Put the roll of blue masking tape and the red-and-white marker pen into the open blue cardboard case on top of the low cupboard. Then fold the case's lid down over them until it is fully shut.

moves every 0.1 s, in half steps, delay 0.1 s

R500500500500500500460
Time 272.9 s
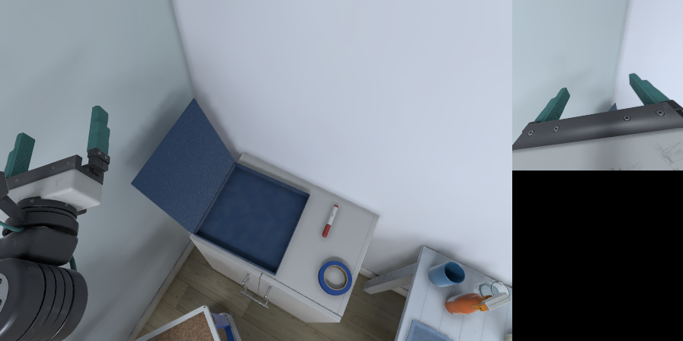C563 R435586311482507598595473519110

R502516506497500503460
R507540517491500505460
R512568529485502508500
R518588535482504510460
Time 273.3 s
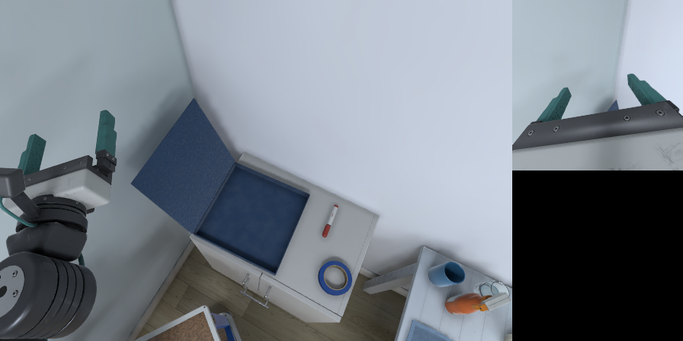C563 R437597315483514598596479520070

R525598537481508514478
R529602536481514517500
R534602529481518517500
R541600525481522517500
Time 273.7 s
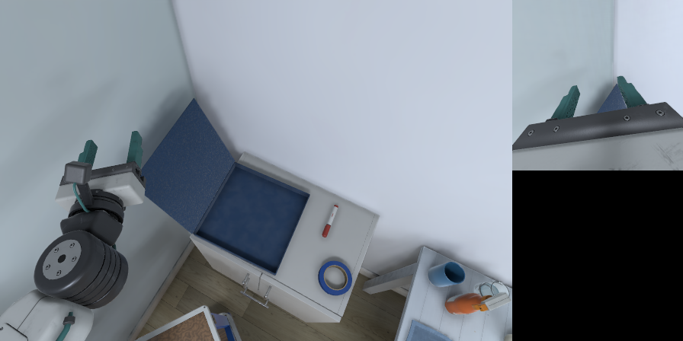C563 R442617322489524596599492513051

R547600523481524517500
R551598516482526516500
R556598509482528516500
R561596505484530515500
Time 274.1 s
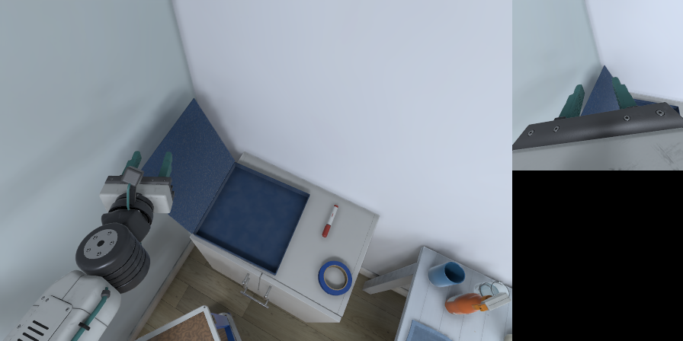C563 R454638325504537593600506494052

R565592501484530512500
R565590495484532512500
R571588490485532510500
R573584486487532509500
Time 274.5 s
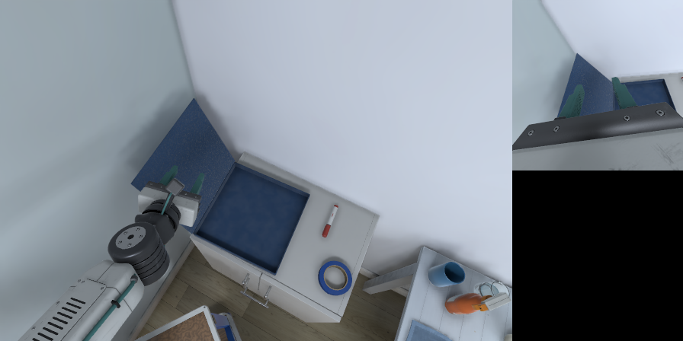C563 R470661324523550584593513467052

R576580483488534508500
R578578479488536508500
R579578475490536506500
R581574471490536506500
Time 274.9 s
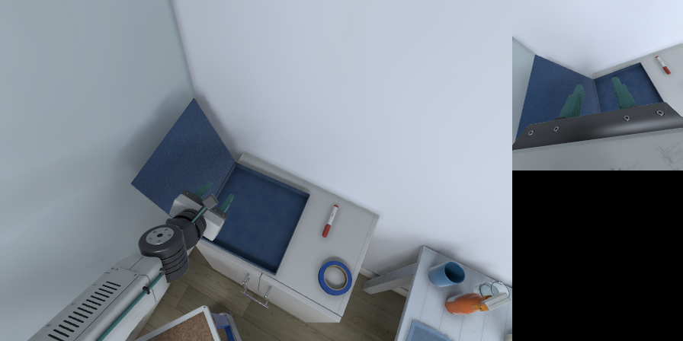C563 R485675320538557573582515445052

R583574469491536505500
R584574468490536504500
R583572469491534502500
R583572469491534502500
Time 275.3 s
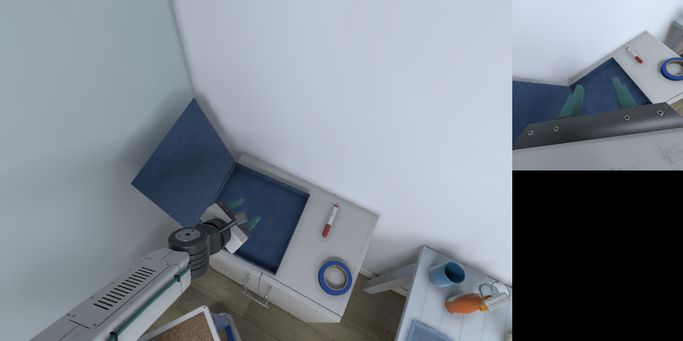C563 R506693312555564554562513422052

R581572468490534501500
R581572468492534499500
R581570468493534498500
R581570468493532498500
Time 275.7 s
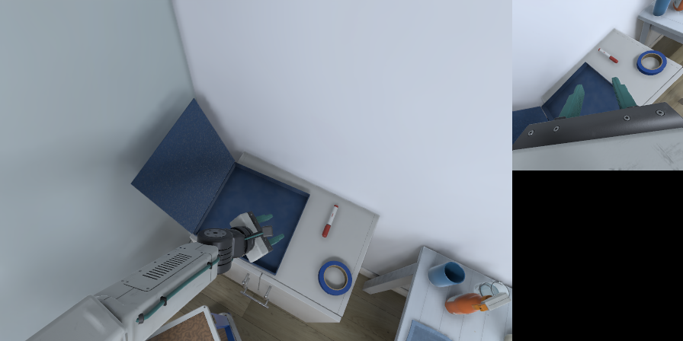C563 R521707306565567537543508410052

R581568468493530498500
R581568468495530497500
R580568469496530496500
R578568471495528494500
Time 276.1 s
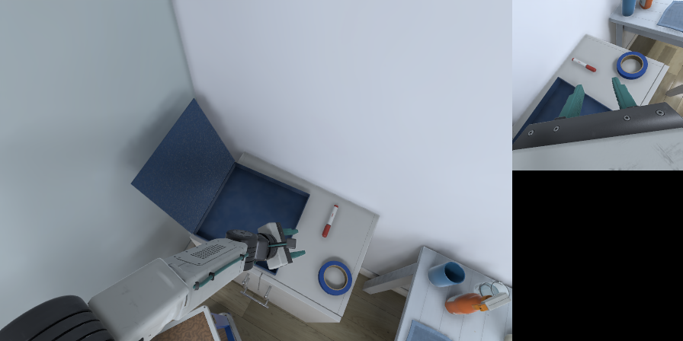C563 R541724298573566516519503402052

R578568471496524496500
R577568472496522498500
R567558476496516498500
R551544482497510500500
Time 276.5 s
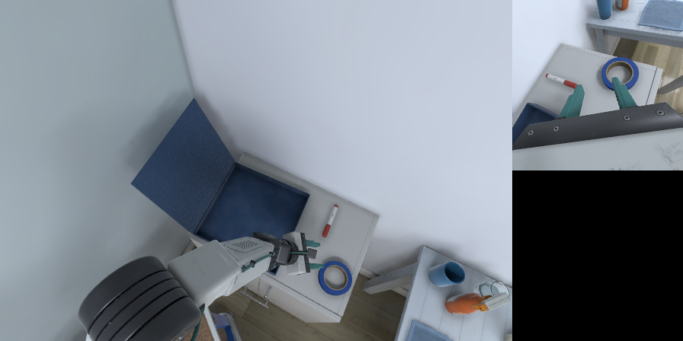C563 R555737293576565504506500400052

R529526488499506501500
R512510495
hold
hold
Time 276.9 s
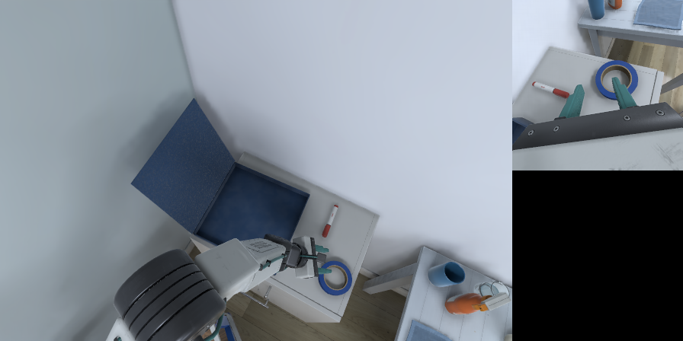C563 R559740291575566502503500400052

hold
R503504500
R516522500
R528544499
R538564501
R541572501
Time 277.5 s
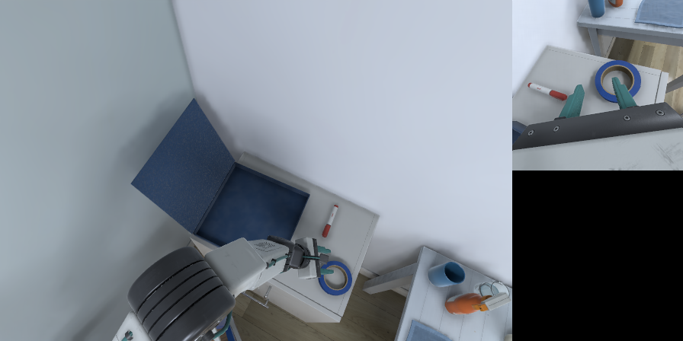C563 R564747291575566502503500400052

R533558501501500499500
R521538500
R510518499
hold
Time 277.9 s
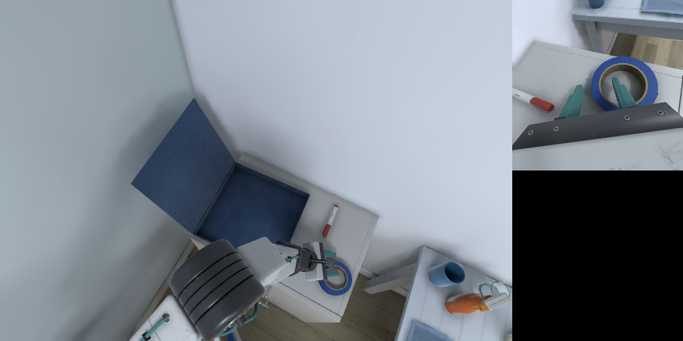C563 R570758292576566502503500400052

hold
R500500500500500500460
R500500500500500500460
R500500500500500500460
R500500500500500500460
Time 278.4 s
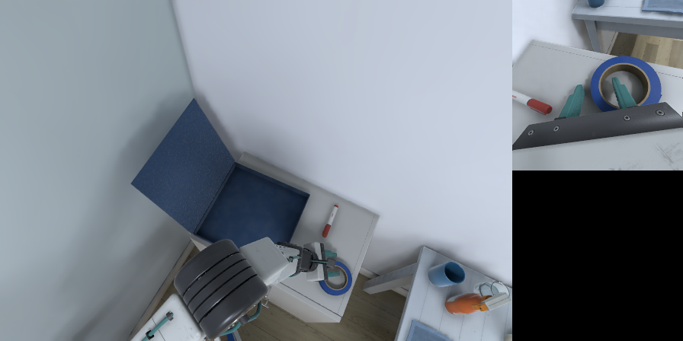C563 R570758291576565502503500400019

R500500500500500500481
hold
R499496501
R497484503
R494468502
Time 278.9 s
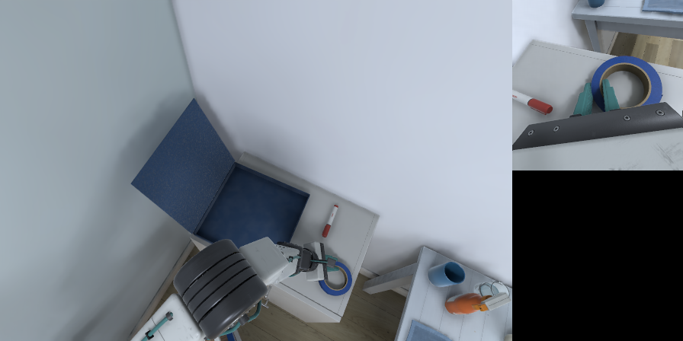C563 R570756292576565502503500400019

R488454508
R482448513
R482456510
R485470508
